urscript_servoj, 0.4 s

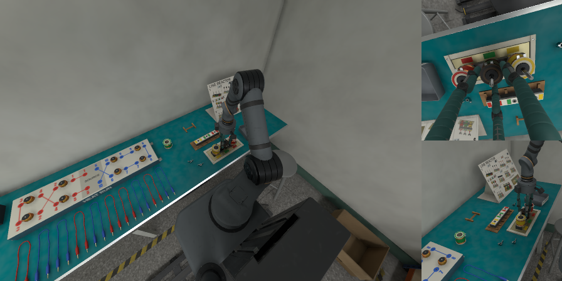R joints 82 -61 43 112 -7 28 -58, 412 -280 73, 1 0 -100, -50 87 0, 55. Torso joints 802. Camera 1 125 829, 50 -35 -79, -58 -82 0
servoj([1.4242, -1.0614, 0.7499, 1.9615, -0.1231, 0.4922, -1.0104])
rq_move(145)
set_torso([0.802])

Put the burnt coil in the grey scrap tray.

servoj([1.4073, -1.0406, 0.6507, 1.9696, -0.1517, 0.5984, -1.0418])
rq_move(164)
